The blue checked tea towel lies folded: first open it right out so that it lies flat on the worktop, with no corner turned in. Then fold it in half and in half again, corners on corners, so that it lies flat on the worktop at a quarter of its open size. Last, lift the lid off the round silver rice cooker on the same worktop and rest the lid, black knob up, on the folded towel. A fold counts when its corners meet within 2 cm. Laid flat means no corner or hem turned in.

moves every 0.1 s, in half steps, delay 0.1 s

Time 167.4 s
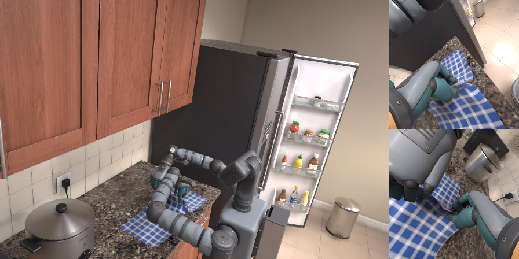C520 R481715581500600500451500413000t517538623i522553625m506548625r487547622l472549609e553676595 L511715566500600500455500411000t514468624i521453625m505453625r487452622l472451610e487676481

R503456497e493458495 L503456497e501458503
R503464497e494464498 L503464497e501466503
R503462497e493464497 L502464496e500466504
R502458496e493460495 L502458496e501460503
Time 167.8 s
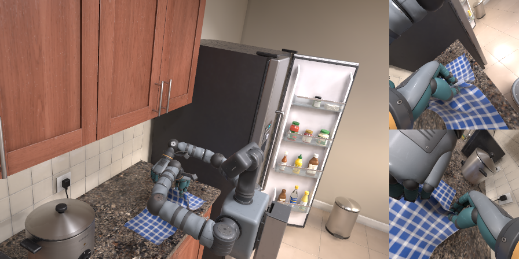C520 R481705581500600500451500413000t517538623i522553625m506548625r487547622l472549609e554665595 L511705566500600500455500411000t514468624i521453625m505453625r487452622l472451610e487665481

R502460496e493462495 L502460496e501462503
R502466494e493466497 L502468496e501468503
R502476494e494472498 L502478496e501476503
L502490496e500492504
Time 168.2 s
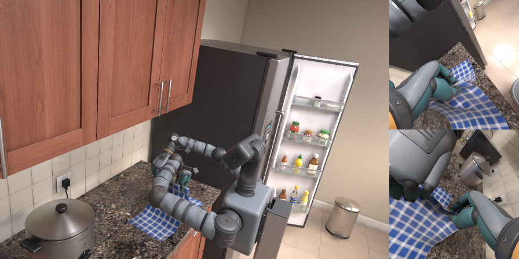C520 R481697581500600500451500413000t517538623i522553625m506548625r487547622l472549609e554657595 L511697566500600500455500411000t514468624i521453625m505453625r487452622l472451610e487657481

Le501498503
hold
hold
hold
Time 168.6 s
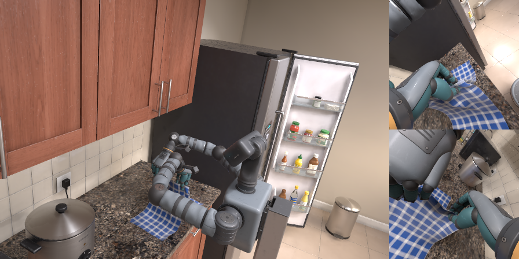C520 R481697581500600500451500413000t517538623i522553625m506548625r487547622l472549609e554657595 L511697566500600500455500411000t514468624i521453625m505453625r487452622l472451610e487656481

hold
R512468507497498501500 L511468505503500499500
R520440515494498504500 L518440514505500498500
R525428519494498504500 L524430516508498497500
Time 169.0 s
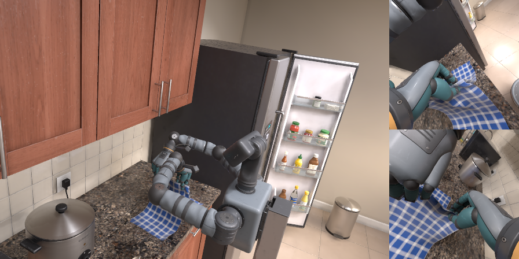C520 R482692583499600498452498412000t517538623i522553625m506548625r487547622l472549609e555655596 L512692567501600501455502411000t514468624i521453625m505453625r487452622l472451610e488653483

R525430519494498504500 L524430516508498497500
R524430516494498504500 L524430516506498496500
R524432516495498502500 L522430516506498496500
R522432516495498502500 L522430516508500497500e521462517
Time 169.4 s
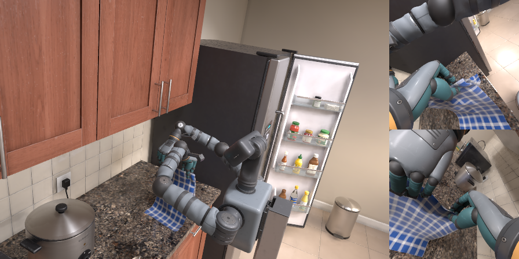C520 R486679587496600494453493412000t517538623i522553625m506548625r487547622l472549609e556651596 L517679571503600506456506411000t514468624i521453625m505453625r487452622l472451610e490649485

R522432516494500504500 L522432516508500497500e524450514
R524432516494500504500 L522432516508498497500e529446514
R522436516495498502500 L522436516506498496500e531450513
R515460506497498501500 L514460508e522470509
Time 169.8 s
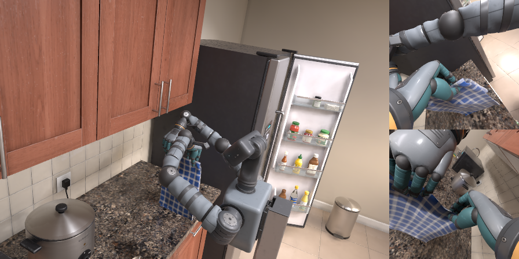C520 R490664591494599489454488412000t517538623i522553625m506548626r487547622l472549609e555644593 L521664576505599511457512411000t514468624i521453625m505453625r487452622l472451610e495638488

L504486500502500501500e508494506
hold
hold
hold
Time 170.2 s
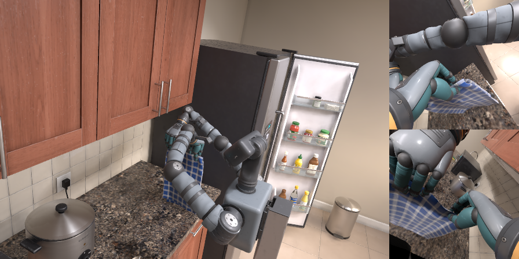C520 R492659593493599488455486412000t517538623i522553625m506548626r487547622l472549609e553641591 L523659578506599512457514411000t514468624i521453625m505452625r487452622l472451610e498634489

hold
R507498494 L504498495
R508500492 L502496494
R506500492
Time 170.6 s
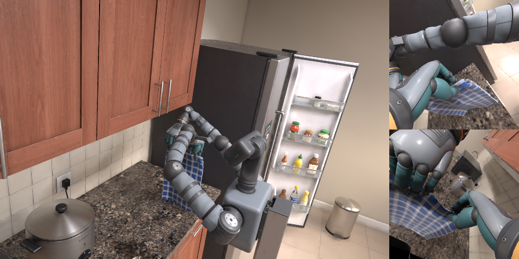C520 R492659593493599488454486412000t517538623i522553625m506548626r487547622l472549609e554641591 L523659578506599512457514411000t514468624i521453625m505452625r487452622l472451610e498634489

hold
hold
hold
hold
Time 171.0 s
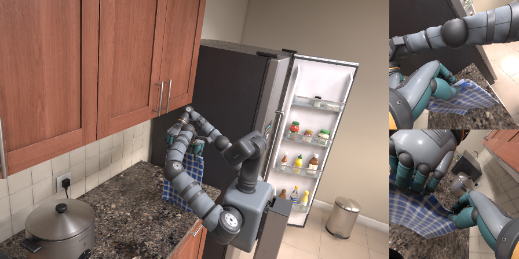C520 R492659593493599488455486412000t517538623i522553625m506548626r487547622l472549609e554641591 L523658578506599512457514411000t514468624i521453625m505452625r487452622l472451610e498634489

hold
hold
hold
hold
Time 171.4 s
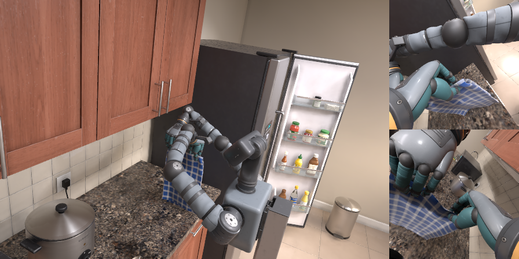C520 R492659593493599488455486412000t517538623i522553625m506548626r487547622l472549609e554641591 L523658578506599512457514411000t514468624i521453625m505452625r487452622l472451610e498634489

hold
hold
hold
hold
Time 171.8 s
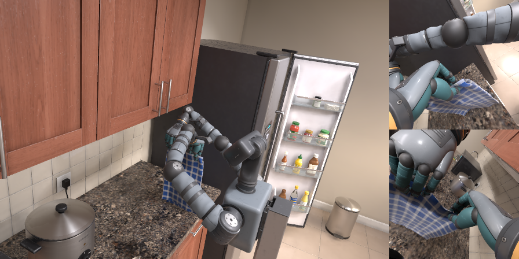C520 R492659593493599488454486412000t517538623i522553625m506548626r487547622l472549609e554641591 L523658578506599512457514411000t514468624i521453625m505452625r487452622l472451610e498634489

hold
R494518474 L493518475e483504478
R483536452 L482536454e466512456
R479544441 L476544442e461522447
R477544441 L474544442e464526446
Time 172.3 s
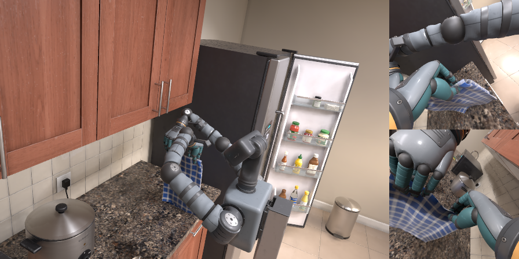C520 R490664587494599488455486412000t517538623i522553625m506548626r487547622l472549609e556646594 L520664572506599513457514411000t515468624i521453625m505452625r487452622l472451610e492636480

R477542441 L476542442
R478542443e496518500 L476544442
R478544443 L477544441
R477544441 L475544440
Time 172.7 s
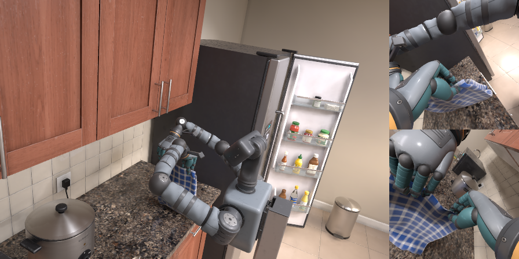C520 R484674574494599488454487412000t517538623i522553625m506548626r487547622l472549609e556651595 L514674560506599513457514411000t515468624i521453625m505452625r487452622l472451610e485642467

R477546441 L476546442
R476548444 L476548444e486530444
R477550445 L477550445
R477548445 L477548445
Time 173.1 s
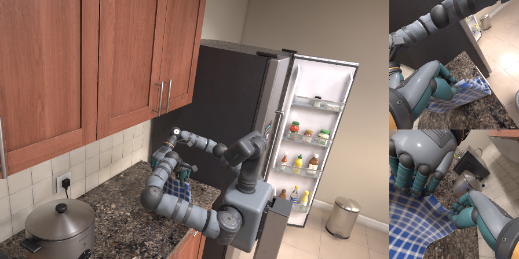C520 R478684562494599488454486412000t517538623i522553625m506548626r487547622l472549609e552656594 L509684547506599513457514411000t515468624i521453625m505452625r487452622l472451610e482648454

R479548446e472514484 L477548447
R479548446 L477550447
R479548446 L479550446
R478552448 L478550448
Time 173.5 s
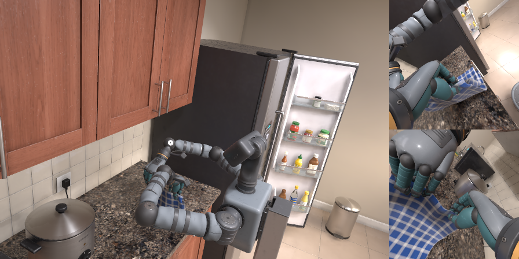C520 R472695551494599488455486412000t517538623i522553625m506548626r487547622l472549609e547659591 L503695536506599513457514411000t515468624i521453625m505453625r487452622l472451610e482656442

R480554450502502501500 L478554450503500499500
R481554453503506499500 L479556452506500496500e512538446
R481554451503506497500 L481556453506500496500e516536450
R481556453505506498500 L481556453508500497500e519538454
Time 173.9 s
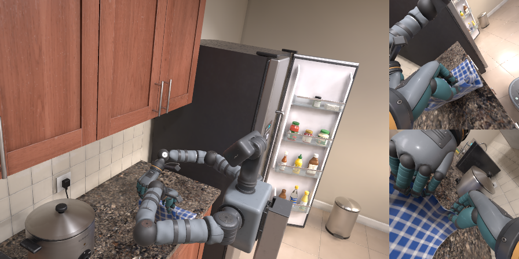C520 R467708540494599490452488413000t517538623i522553625m506548626r487547622l472549609e541664586 L498707525508598516457518411000t515467624i521453625m505453625r487452622l472451610e485664430

R482556454504506500500 L481558453508500497500e521534455
R482558454504506500500 L481558453508500497500
R482556456504506500500 L482556456505500498500
R482554456503506499500 L482554456507500499500
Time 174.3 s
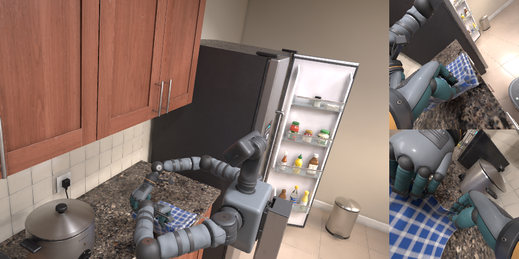C520 R463719531496600493449492415000t517538623i522553625m506548626r487547622l472549609e536668581 L494719516511597521458524412000t515467624i521452625m505452625r487452622l472451610e489670422

R484548456503508497500e473514456 L482550456508500497500
R485542459505508498500 L481544457508500497500
R484534461505506498500 L484536461508500497500
R486530462505506498500 L485530463508500497500
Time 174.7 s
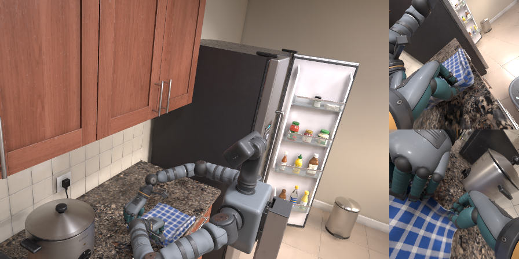C520 R458730521497600496444496417000t517538623i522553625m506548626r487547622l472549609e530671571 L489730506513596527459530414000t515467624i521452625m505452625r487452622l472451610e494676415

R487526464505508498500 L485528463510500496500
R488524467503508499500 L486524466510500496500
R496514479 L491516479
R502504494502502501500
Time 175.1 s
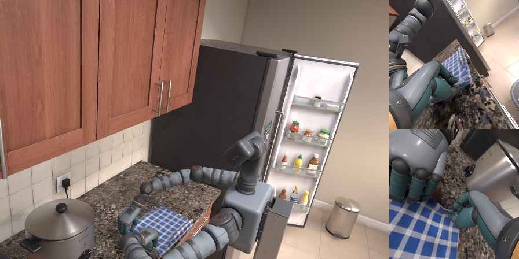C520 R454737512500600500440499420000t518538623i522554625m506548625r487547622l472549609e526674561 L485737498516592534460538416000t515467624i521452625m505452625r487452622l472451610e498679411

hold
R505500504500500500500
R504500502
hold
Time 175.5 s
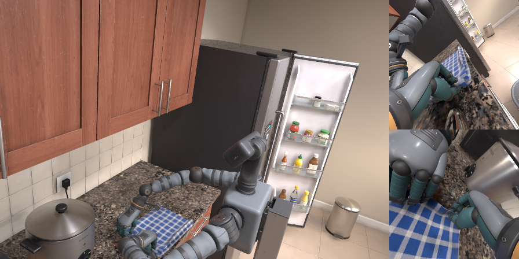C520 R454737512500600500439500421000t518538623i522554625m506549626r487547622l472549609e525674560 L485737498516593534460538416000t515467624i521452625m505452625r487452622l472451610e498679411

Rt502530485i498485493m499492495r499504501l499503501 Lt505463483i498518491m500509495r500499500l500498500
R504500500t499504499i499507501m498514502r498521503l495517503 L503500499t503481493i499502498m499495499r499489501l498490501
R503500499t498471503i499527502m498536502r497536502l497538500 Lt501504499i500482501m500477502r499479500l499479501
Rt498459502i499539500m500539501r499538500l502536498 L503500499t501513500i500477500m501477500r500478499l500477500
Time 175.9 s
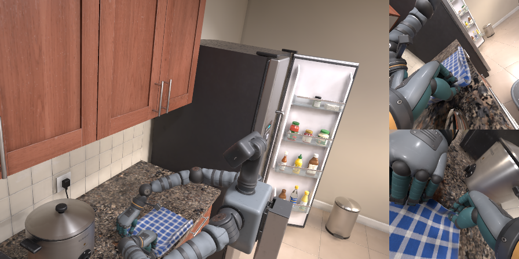C520 R454737512500600500439500421002t517540623i521558626m504556626r486560624l469560612e525674560 L485737497516593534460538416001t514465624i520450625m503448625r487446623l471445610e498679411

R502496496t498459501i500533499m500534498r501524498l502526496e498512488 L502496496t500519501i500479500m501481499l502485499
R502496494t499480498i500518498m500517497r503512498l502513496 L502494496t500512502m500492499r501493499
R501492492m500507498r502508498l501507497 L502488496t500504501m500498500l501497499
R500484489 L500478494i500499500
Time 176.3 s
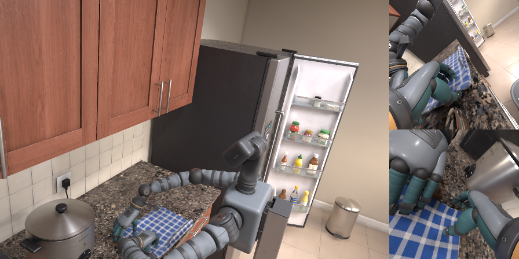C520 R453737511500600500439500421081t515499625i521594626m504594626r486591623l471592608e525676559 L484737497516593534460538416038t515480624i521427625m504427625r487428622l472426610e498679411

R501472492 L498466495t500499500
R502462496 L499456497
R506458502500502500500l500503499 L499450497498496499500
R511458509500506500500 L493448497496486500500
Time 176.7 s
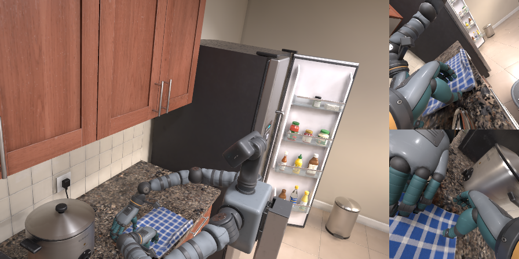C520 R453732509500600500439500421083t515498624i521596625m504596625r487596622l472594607e525673558 L483730495516593534460538416038t515480625i521426625m504427625r487427621l473424609e499676409

R518460518500516500500 L484450498492476503500
R524466530500526500500 L480450496490470502500
R531472539500532500500e522452550 L478450495490468502500e508488492
R533474540500534500500 L476450496490468502500e506472490
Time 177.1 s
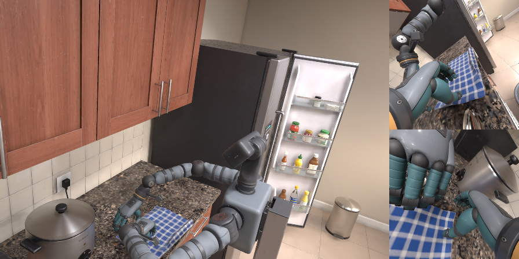C520 R456723514500600501428500430083t515497624i521596625m504596625r487596622l472597606e529663569 L479718494509595531477532408038t515480625i521426625m504427625r487427621l473424609e503670404

R533476540500536500500 L478452495490466502500
R533482535498536499500 L478452495490466502500
R533492531498534499500 L478456495492466499500
R530500526500534500500 L477454497496466498500
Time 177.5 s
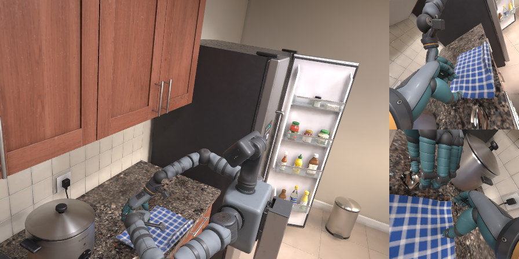C520 R462719522499600501414500449083t515497624i521596625m504596625r487596622l472597606e533654576 L474709493501597525497525403038t515480625i521426625m504427625r487427621l473424609e505665402

R528504522500536500500 L479456498498466499500
R528508520500536500500 L479458498496464500500
R528508520498534499500 L481458499496464500500
R528508520498534499500 L480458500498466499500
